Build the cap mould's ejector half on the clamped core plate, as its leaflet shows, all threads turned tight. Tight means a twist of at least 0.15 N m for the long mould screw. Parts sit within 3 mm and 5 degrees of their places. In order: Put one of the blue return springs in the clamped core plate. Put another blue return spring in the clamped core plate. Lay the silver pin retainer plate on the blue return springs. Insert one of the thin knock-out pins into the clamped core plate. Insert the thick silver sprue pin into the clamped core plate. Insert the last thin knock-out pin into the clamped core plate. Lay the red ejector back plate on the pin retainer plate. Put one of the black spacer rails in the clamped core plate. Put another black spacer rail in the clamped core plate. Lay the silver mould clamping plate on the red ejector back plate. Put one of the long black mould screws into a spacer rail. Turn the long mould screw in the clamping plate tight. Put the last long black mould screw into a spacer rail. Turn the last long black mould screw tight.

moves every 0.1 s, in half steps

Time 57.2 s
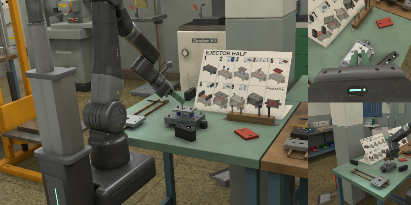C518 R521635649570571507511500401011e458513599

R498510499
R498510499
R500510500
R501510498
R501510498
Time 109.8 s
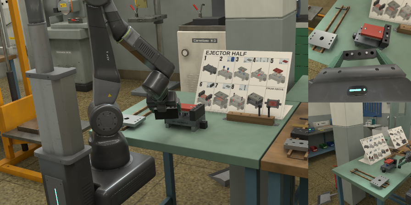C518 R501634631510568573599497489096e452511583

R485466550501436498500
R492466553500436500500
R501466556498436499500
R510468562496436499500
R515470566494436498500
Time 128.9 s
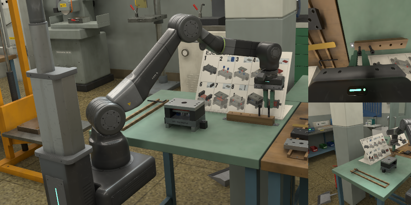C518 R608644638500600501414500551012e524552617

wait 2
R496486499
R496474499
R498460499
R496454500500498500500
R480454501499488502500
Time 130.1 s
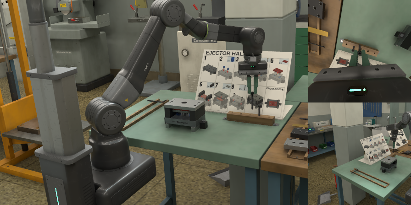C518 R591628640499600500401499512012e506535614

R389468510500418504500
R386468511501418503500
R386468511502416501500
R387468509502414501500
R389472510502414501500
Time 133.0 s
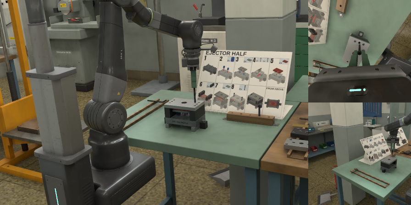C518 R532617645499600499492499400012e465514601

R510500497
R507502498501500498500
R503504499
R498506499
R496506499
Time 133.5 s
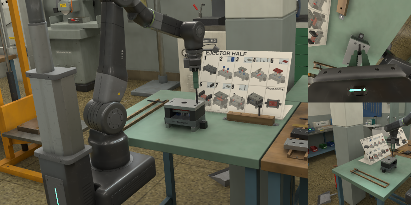C518 R534618645500600500492500400012e466514601

R498506499
R498508499
R498510499
R498510499
R500508500
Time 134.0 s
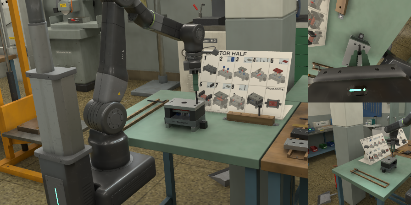C518 R534621645500600500492500400012e467515602

R498508499
R498510499
R498510499
R499510497
R499510497
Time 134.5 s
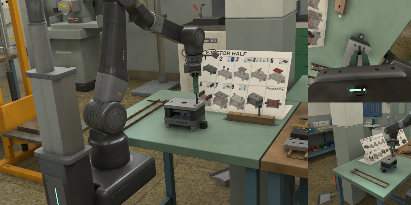C518 R534624645500600500492500400012e468515603

R498510499
R498508499
R500508500
R500510500
R498510499
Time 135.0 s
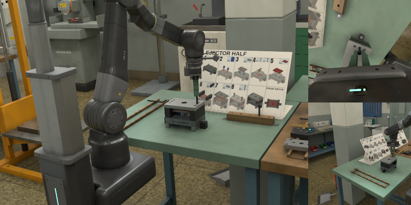C518 R534627645500600500492500400012e470516605

R498508499
R498508499
R498510499
R498510499
R498510499
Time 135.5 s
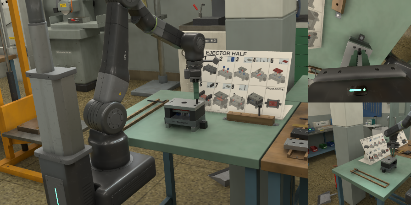C518 R534630645500600500492500400012e471516606

R498508499
R498508499
R498510499
R498510499
R498510499
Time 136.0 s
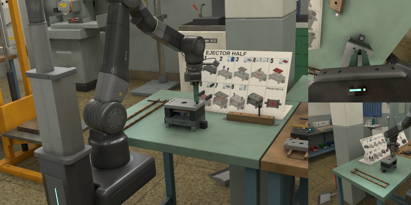C518 R534633645500600500492500400012e472517607

R499510497
R499506497
hold
hold
R498500499500528500500
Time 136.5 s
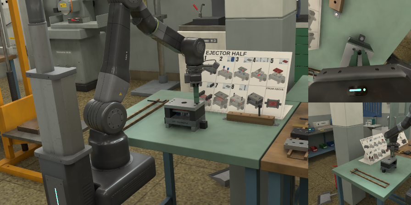C518 R534634645500600500492500400012e473517608

R498500499500560500500
R500500500500578500500
R500500500500588500500
R501500498500598500500
R501500498500604500500
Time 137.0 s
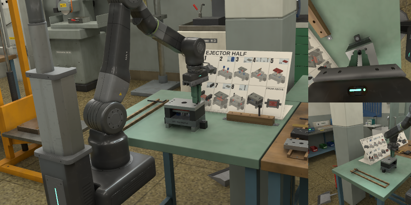C518 R534634645500600500420500440012e473517608

R501500498500606500500
R501500498498608499500
R499500497498608499500
R499500497500608500500
R499500497500608500500
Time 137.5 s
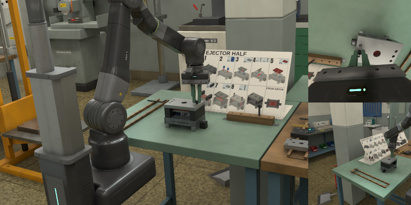C518 R534634645500600500404500528012e473517608

R499500497500608500500
R499500497500606500500
R499500497500606500500
R497500497500608500500
R497500497500608500500
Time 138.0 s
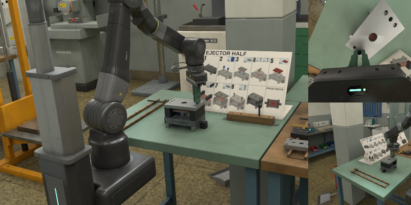C518 R535634645500600500485500599012e473517608

R496500499500608500500
R496500499500608500500
R496500499500608500500
R498500499500608500500
R498500499500608500500
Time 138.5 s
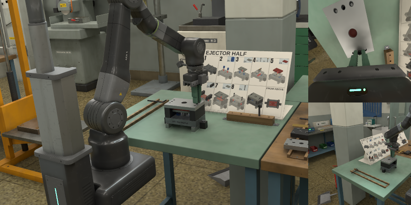C518 R534634645500600500577500564012e473517608

R498500499500608500500
R498500499500606500500
R498500499500606500500
R498500499500608500500
R500500500500600500510
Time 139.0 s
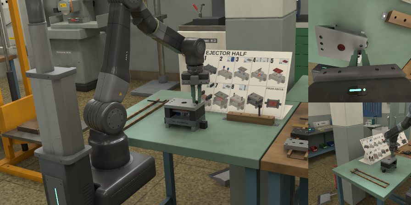C518 R534635645500600500595500468012e473517608

R500500500500562500500
R500500500501522498500
hold
hold
hold
R498500499500462500500
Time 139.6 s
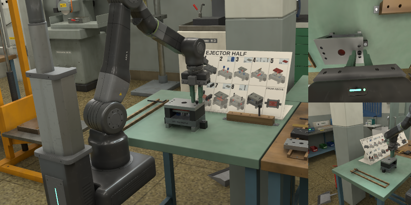C518 R534635645500600500587500451022e473517608

R498500499499422502500
R498500499499402502500
R498498499502396501500
R498498499502394501500
R498498499500392500500
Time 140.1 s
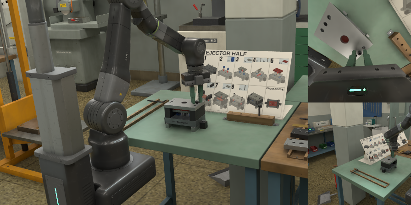C518 R534635645500600500593500537022e473517608

R498500499500392500500
R498500499500392500500
R499498497500392500500
R498498499502392501500
R498498499502392501500
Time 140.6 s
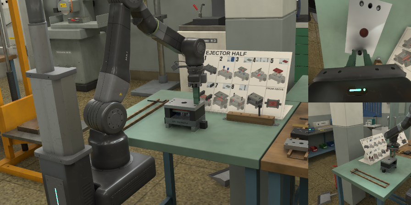C518 R534635645500600500525500597022e473517608

R500500500500392500500
R498500499500394500500
R498498499500394500500
R498498499500392500500
R498498499500392500500
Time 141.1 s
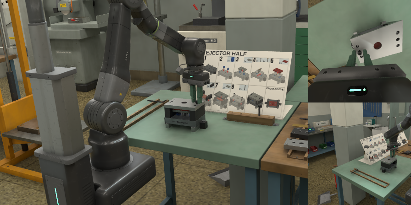C518 R534635645499600500423500564022e473517608

R498500499500392500500
R498500499501392498500
R498500499500392500500
R499498497500392500500
R501498498502392501500
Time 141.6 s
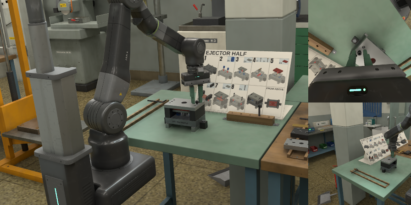C518 R534635645500600500406500467022e473517608

R498498499502394501500
R498500499500394500500
R498500499501392498500
R498498499501392498500
R498498499500392500500
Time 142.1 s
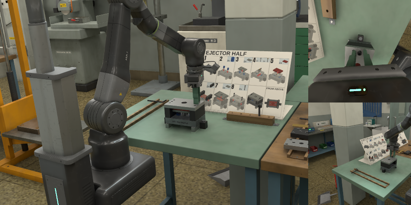C518 R534635645500600500479500402022e473517608

R498498499500392500500
R498500499500400500500
R498500499500438500500
hold
hold
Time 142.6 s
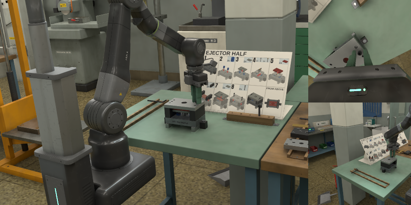C518 R534635645500600500546500411022e473517608

R499498497500500500478
hold
hold
hold
hold
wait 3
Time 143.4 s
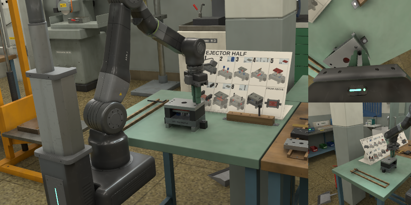C518 R534635645500600500546500411012e473517608

R500498500500538500500
R500498500500578500500
R500498500501596498500
R501498498501604498500
R501498498500608500500
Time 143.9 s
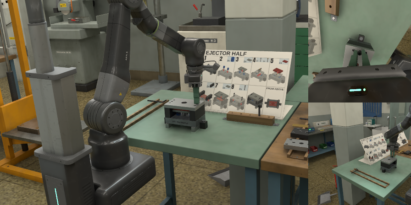C518 R534635645500600501470500405012e473517608

R501498498500608500500
R499498497498608499500
R499498497498608499500
R499498497500606500500
R499498497500606500500
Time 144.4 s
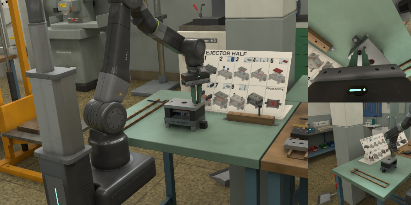C518 R534635645500600501403500477012e473517608

R499498497500608500500
R499498497500608500500
R499498497500608500500
R499498497500608500500
R499498497500608500500
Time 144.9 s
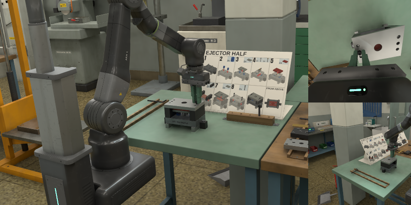C518 R534635645500600500430500572012e473517608

R499498497499608502500
R499498497499608502500
R499498497500608500500
R498498499500606500500
R498498499500606500500
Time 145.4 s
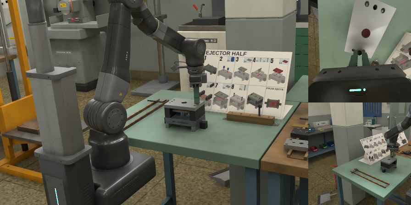C518 R534635645499600500525500597012e473517608

R498498499500608500500
R498498499498608499500
R498498499498608499500
R498498499500608500500
R498498499501608498500
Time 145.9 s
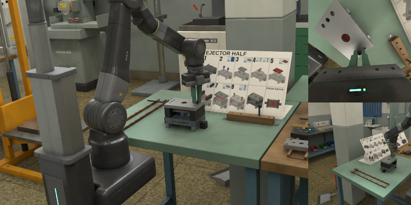C518 R534635645500600500596500528012e473517608

R498498499501608498500
R498498499500608500500
R498498499500600500510
R498498499500562500509
hold
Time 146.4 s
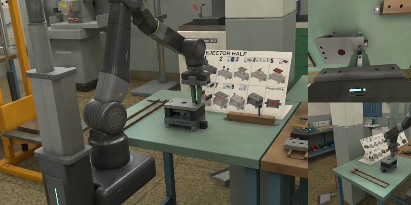C518 R534635645500600500587500451012e473517608

hold
hold
hold
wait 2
R501500498500462500500
R501500498500424500500
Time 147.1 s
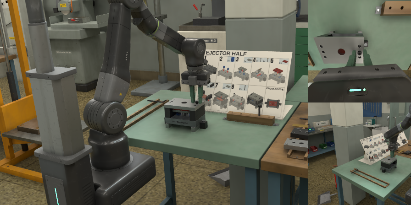C518 R534635645500600500593500462021e473517608

R498500499500404500500
R498498499500396500500
R498498499500394500500
R498500499502392501500
R498500499502392501500
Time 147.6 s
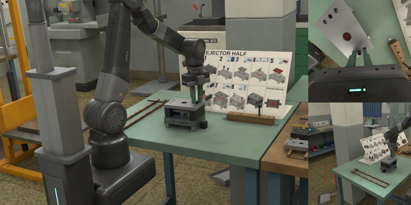C518 R534635645500600500589500546021e473517608

R498498499500392500500
R498498499500392500500
R498498499500392500500
R499500497500392500500
R498500499500392500500
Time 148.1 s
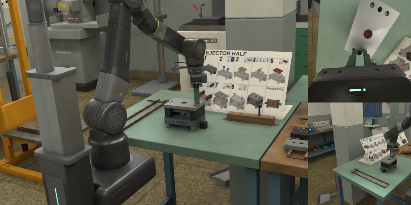C518 R534635645500600500495500600021e473517608

R498498499500394500500
R498498499500394500500
R498498499500392500500
R498500499500392500500
R498500499500392500500
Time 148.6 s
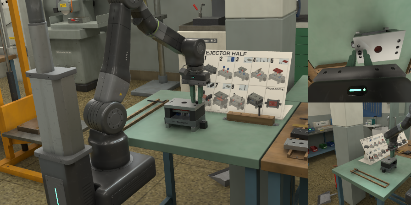C518 R534635645500600500412500547021e473517608

R498500499500392500500
R498498499500392500500
R499498497500392500500
R499498497500392500500
R498500499500394500500
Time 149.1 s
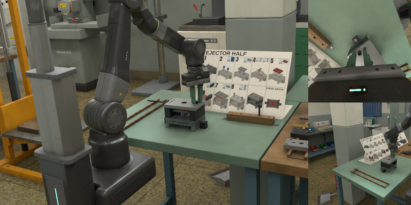C518 R534635645500600500409500458021e473517608

R500500500500394500500
R500498500502392501500
R498498499502392501500
R498498499501392498500
R498498499501392498500
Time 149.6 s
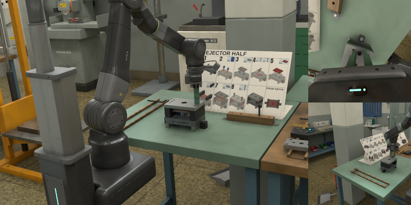C518 R534635645500600500500500400021e473517608

R498500499500400500500
R498500499500438500500
hold
R499498497500498500500
R499498497500500500479
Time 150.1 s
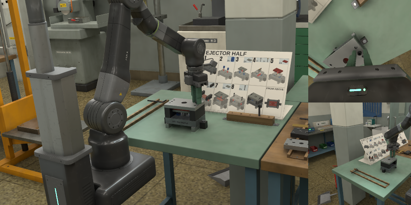C518 R534635645500600500546500411021e473517608

hold
hold
hold
hold
hold
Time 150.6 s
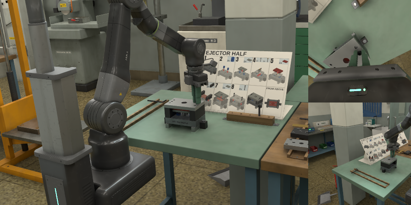C518 R534635645500600500546500411012e473517608

hold
hold
R499500497500538500500
R499500497500578500500
R499500497500596500500
R499500497500604500500
